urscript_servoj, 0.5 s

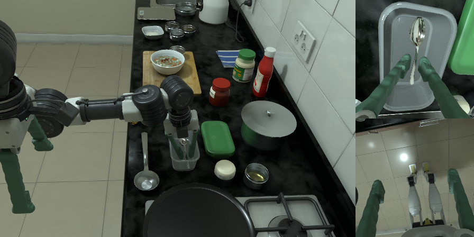R joints 155 1 -106 103 -65 37 -165, 433 12 304, 0 0 -100, 0 -100 0, 124. L joints 72 0 -4 56 26 -95 67, 762 308 20, 18 1 -98, 98 0 18, 16. Torso joints 499. Camera 640 -357 765, 10 74 -66, 100 -8 6
servoj([2.7050, 0.0143, -1.8463, 1.8062, -1.1287, 0.6428, -2.8776]) # right
rq_move(0) # right
servoj([1.2480, 0.0004, -0.0642, 0.9790, 0.4578, -1.6496, 1.1674]) # left
rq_move(222) # left
set_torso([0.499])

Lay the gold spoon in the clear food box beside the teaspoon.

servoj([2.7050, 0.0135, -1.8463, 1.8052, -1.1288, 0.6431, -2.8778]) # right
servoj([1.2590, 0.0512, -0.1249, 1.1214, 0.4773, -1.8278, 1.1611]) # left
